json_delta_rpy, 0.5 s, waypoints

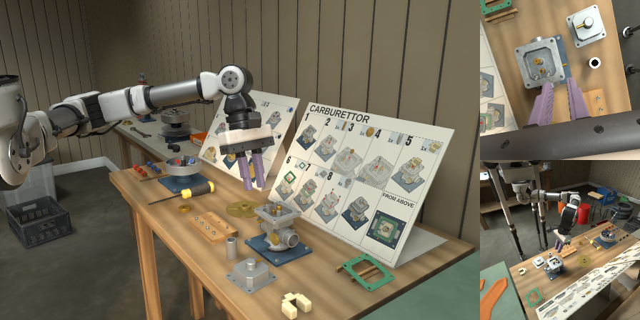R 706 43 149, 3 -29 -96, -100 -7 -1, 20. Base. Camera 341 -644 462, 41 85 -32, 90 -44 -3

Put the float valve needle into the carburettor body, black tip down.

{"arm": {"position": {"x": -18.0, "y": 31.3, "z": -20.0}, "rotation": {"roll": -11.1, "pitch": -0.5, "yaw": 50.3}}, "base": {"forward": -0.2, "left": 0.3, "turn_left": 0.0}}
